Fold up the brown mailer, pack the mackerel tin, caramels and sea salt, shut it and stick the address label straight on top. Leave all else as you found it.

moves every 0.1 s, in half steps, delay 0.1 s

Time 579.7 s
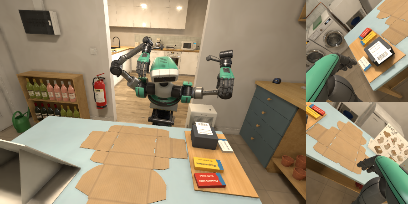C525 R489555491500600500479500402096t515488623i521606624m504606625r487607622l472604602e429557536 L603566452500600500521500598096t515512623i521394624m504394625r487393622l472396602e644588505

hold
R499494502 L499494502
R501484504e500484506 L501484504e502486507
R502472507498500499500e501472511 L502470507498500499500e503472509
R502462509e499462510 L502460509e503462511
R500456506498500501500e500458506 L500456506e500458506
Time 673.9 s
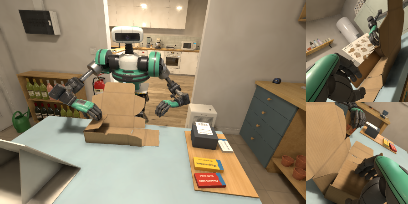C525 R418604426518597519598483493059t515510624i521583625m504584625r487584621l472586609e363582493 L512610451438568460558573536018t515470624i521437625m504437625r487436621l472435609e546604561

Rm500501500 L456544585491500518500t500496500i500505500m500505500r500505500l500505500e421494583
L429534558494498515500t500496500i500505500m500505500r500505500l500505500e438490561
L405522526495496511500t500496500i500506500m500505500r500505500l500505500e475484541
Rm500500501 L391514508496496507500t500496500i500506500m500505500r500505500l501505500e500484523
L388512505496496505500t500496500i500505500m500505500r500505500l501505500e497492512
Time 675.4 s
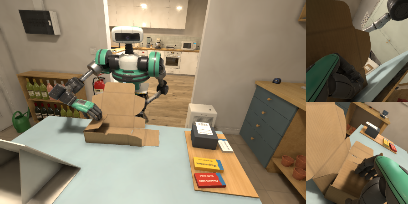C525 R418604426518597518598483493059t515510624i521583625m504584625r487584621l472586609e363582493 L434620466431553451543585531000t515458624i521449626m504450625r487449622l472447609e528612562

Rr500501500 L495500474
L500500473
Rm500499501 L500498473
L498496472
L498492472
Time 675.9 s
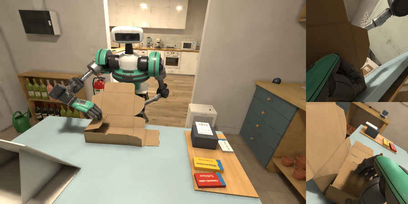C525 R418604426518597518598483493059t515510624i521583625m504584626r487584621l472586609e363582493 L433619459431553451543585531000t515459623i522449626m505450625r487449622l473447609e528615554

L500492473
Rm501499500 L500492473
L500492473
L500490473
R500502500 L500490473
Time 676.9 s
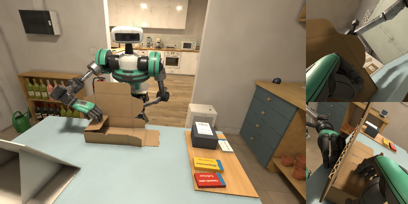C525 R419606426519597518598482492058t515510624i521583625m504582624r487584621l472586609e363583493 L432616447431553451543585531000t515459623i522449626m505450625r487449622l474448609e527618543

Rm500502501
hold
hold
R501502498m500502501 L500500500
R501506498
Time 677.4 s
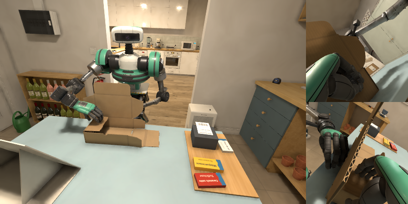C525 R420607426519597518598482492058t515510624i521583625m504583625r487584621l472586609e363583493 L432616446431553451543585531000t515459623i522449626m505450625r487449622l474448609e527618542

R501510498501500502500
R500512500m500501501
R501512498501500502500
R501512498
R501512498503500503500
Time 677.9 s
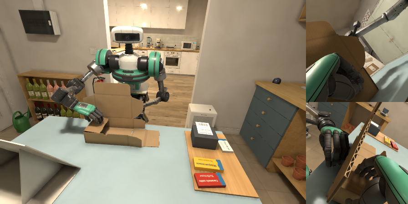C525 R420610426518597519598484492059t515510624i521583625m504584626r487584621l472586609e364584493 L432616447431553451543585531000t515459623i522449626m505450625r487449622l473448609e527618542

R500514500
R500512500
R500512500501500502500
R499514498
R499514498503500503500m500499500
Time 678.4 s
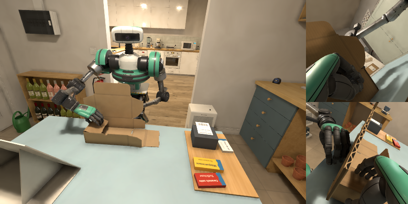C525 R420613426516597520599485492059t515510624i521583625m504585626r487584621l472586609e365584493 L432616447431553451543585531000t515459623i522449626m505450625r487449622l473448609e527618542

R501510498
R500506500
hold
Rm500498500
hold
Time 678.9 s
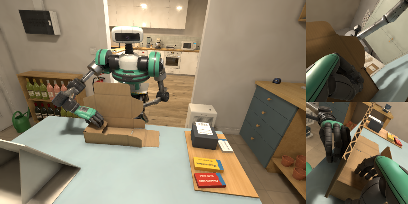C525 R420614425515596522599486492059t515510624i521583625m504585626r487584621l472586609e366584492 L432616446431553451543585531000t515459623i522449626m505450625r487449622l473448609e527618542

R502506499501500502500t500505500i500496500m500499500r500495500l500494500
R511518497504498507500t500506500i500495500
R516524496505496510500i500495500r500499500l500494500
R509522497507496512500t500504500i500495500m500501500r500501500l500494500
R502518499507496512500t500499500i500495500l500494500
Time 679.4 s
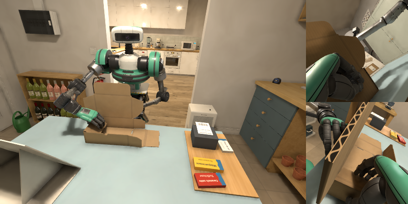C525 R422618425510596525599491493051t515514624i521578626m504584626r488582621l472579609e369583490 L432616446431553451543585531000t515459623i522449626m505450625r487449622l473448609e527618542

R500516500507498512500t500503500i500498500m500499500r500499500l500499500
R499516502505498512500t500507499i500498499m500497499
R498512501505496510500i500497499m500496499l500501500 Li499503499
R496508501507496511500t500506500i500496500r500499500l500499500
R496508501507496512500t500506500i500495500m500497500
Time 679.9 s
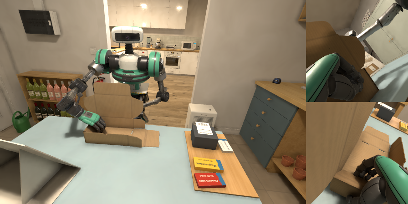C525 R421621425499595530600502496044t516518624i521575625m504581625r488582621l472576609e373581486 L432616447431553451543585531000t515459623i521449626m505450625r487449622l473448609e527618542

R496506501507496512500t500507500i500495500r500499500l500498500
R496504501507496511500t500508499i500494499m500496500r500499500l500497500 Li500503499
R496502501507496506500t500508499i500493499m500496500r500498500l500497500
R494502500508498502500t500509498i500492499m500496500l500497500
R494500500506500500500t500509498i500492499m500496500r500498500l500497500
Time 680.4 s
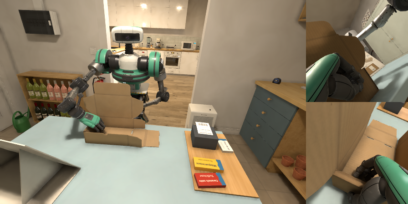C525 R419622425490593537599511500033t516525624i521570625m504576625r488580621l472573609e376579483 L432616446431553451543585531000t515459624i521449626m505450625r487449622l474448609e527618542

R494500500506500500500t500509498i500491498m500496500r500498500l500497500
R496498501506500500500t500510498i500491498m500496499r500498500l500497500
R496498501506500500500t500510498i500490498m500497500r500498500
R496498499504500499500t501511497i500489497m500497499r500498500l500498500
R496498499501502496500t501513497i499487497m500496500r500498500l500498500
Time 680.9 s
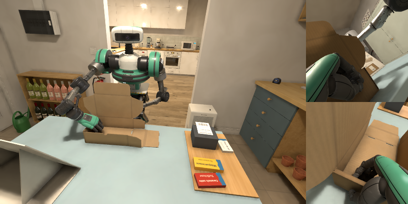C525 R418622426490590542599511500025t515529623i521567625m504571624r488577621l472569609e378577482 L432616446431553451543585531000t515459624i521449626m505450625r487449622l474448609e527618542

R498498499500504492500t501515496i499487497m500496499r500497500l500498500
R496498501500506485500t501516495i499486496m500496499
R496498501499508481500t501518495i500485496m500495499r500497500l500498500
R496498501499510481500t502518494i500484495m500495499r500497500
R498498499498508485500t502519494i500483495m500495499r500497500
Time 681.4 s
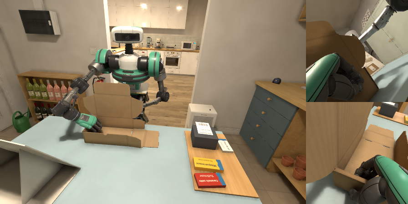C525 R417622426503590543600499495021t515531623i521566625m504568624r488573621l472567609e375580485 L432616446431553451543585531000t515459624i521449626m505450625r487449622l473447609e527618542

R498498499498504491500t502520493i499482494m500494498r500497499
Rt502521493i499482494r500497499l500498500
Rt501521492i499481493m500494498r500497500
hold
Rt502521492i499480493m500494499r500498500l500498500
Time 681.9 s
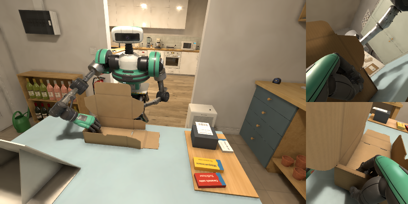C525 R417622425509590542599494492012t516536622i522563625m504564624r488568621l472565609e374581485 L432616446431553451543585531000t515459624i521449626m505450625r487449622l473447609e527618542

Rt502521492i498480493m500495499r500497500
R501496502t502522491m500495499
Rt502521491i498481493m500496499r500497500l500498500
Rt502518493i500482493r500497500
Rt502515494i500483493m500498499
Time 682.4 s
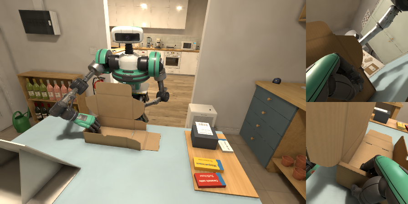C525 R417622426509590542599494492004t515540622i519559625m504559623r488564621l472562609e374581486 L432616446431553451543585531000t515459624i521449626m505450625r487449622l473447609e527618542

Rr500498500l500499500
Rt502520491i499481492m500497499r500497499l500499500
R500502500t502516494i500484494m500498500
R500504500502500501500i499483493m500497499l500499500
R500506500t501517494
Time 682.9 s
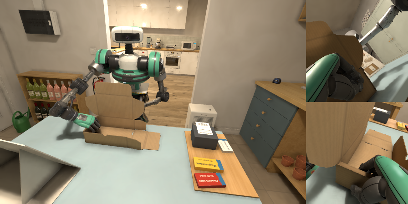C525 R417622426509590542599494492004t516539622i522558625m504559623r488560620l472560609e374581485 L432616446431553451543585531000t515459624i521449626m505450625r487449622l473447609e527618542

R500508500504500499500t501518493i499483493m500496499l500499500
R500508500t502520492i499481493
R500512500t503523490i499480492m501495498r500499500l500499500
R499514502t503527487i499478490m501494497l500498500
R499518502t503528486i499477489r500499500
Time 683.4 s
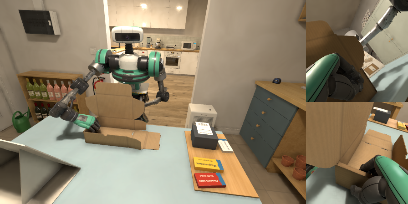C525 R417622425509590542599493492004t516539623i522558626m504558623r488560620l472559609e375581485 L432616447431553451543585531000t515459624i521449626m505450625r487449622l473447609e527618542

R499520502r500499500
R498524499t504530484i502480491m500495498r500499500l501498500
R500526500
R499528502
R499530504
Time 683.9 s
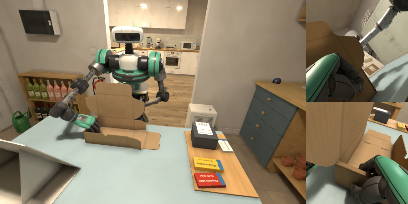C525 R417623425509591541599493493003t519540623i526558626m504558623r488558620l473557609e375580485 L432616447431553451543585530000t515459624i521449626m505450625r487449622l473447609e527618542

R498532506
R500536506
R500538506
R499504496500500500500
hold
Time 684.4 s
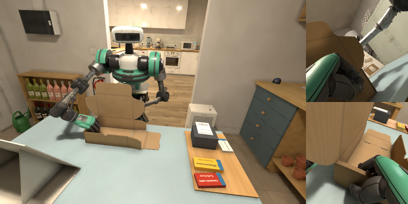C525 R417623425509592539600493493003t520540622i527558625m504558623r488558620l474557609e375581485 L432615447431553451543585530000t515459624i521449626m505450625r487449622l473447609e527618542

hold
Ri493480491r500499500l500498499
hold
hold
hold
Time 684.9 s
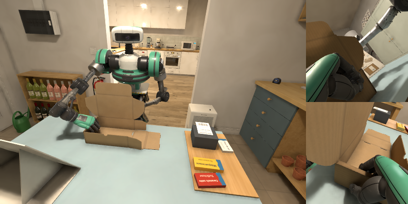C525 R417623424509592539600493493003t518540622i522559626m504558624r488558620l472557609e375581485 L432616447431553451543585530000t515459624i521449626m505450625r487449622l473447609e527618542

hold
R501512498
R501518498
R500524500
R500528500
